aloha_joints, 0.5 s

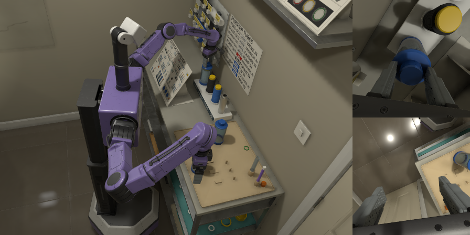R joints 169 78 43 108 -1 -156 95, 380 -409 400, 0 0 -100, 0 100 0, 94. L joints 134 43 -1 59 -6 -83 134, 534 581 206, 0 0 -100, -73 -69 0, 50. Torso joints 825. Base. Camera 230 -1068 1366, 5 70 -72, 100 -1 7
[2.346, 0.747, -0.016, 1.025, -0.104, -1.441, 2.345, 0.53, 2.953, 1.366, 0.750, 1.878, -0.012, -2.716, 1.659, 1.00, 0.825, 0.000, 0.000, 0.000]

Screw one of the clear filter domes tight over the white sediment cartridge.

[2.338, 0.676, -0.128, 1.021, 0.030, -1.409, 2.762, 0.10, 2.953, 1.366, 0.750, 1.879, -0.012, -2.716, 1.660, 1.00, 0.825, 0.000, 0.000, 0.000]
